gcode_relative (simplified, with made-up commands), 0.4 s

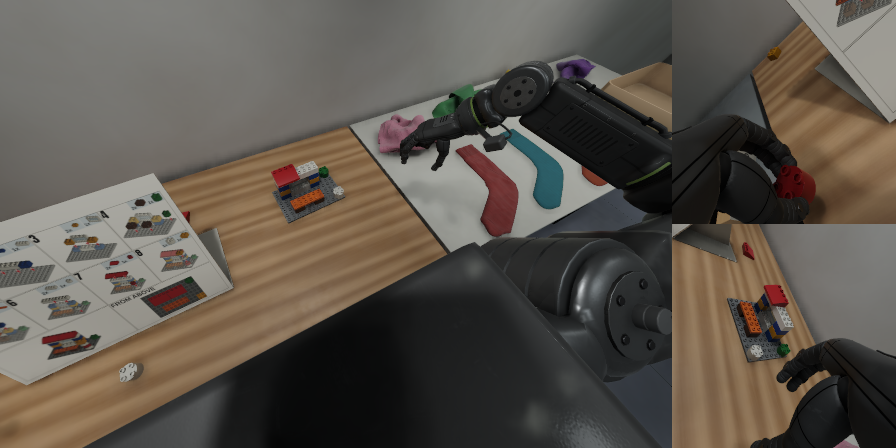R 365 -369 193, 0 0 -100, 76 65 0, 54, tips 13 6 105, 20 73 105, 6 73 105, -8 34 55, -18 33 50. L 313 660 76, 1 0 -100, -100 -5 -1, 25, tips 13 -21 104, 21 -58 105, 6 -59 105, -8 -33 50, -17 -33 45. Base. Camera 111 -29 560, 45 -23 -86, -45 -90 0

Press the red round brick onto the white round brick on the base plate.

T1 G91 G1 X-0.4 Y-0.1 Z0.1 A0.0 B0.0 C0.0 S54.1
T2 G91 G1 X-15.6 Y-0.1 Z13.7 A0.0 B0.0 C0.0 S10.3
T2 M100 (ring) 0.1 -0.4 -1.4
T2 M100 (little) -0.6 -1.1 -2.0
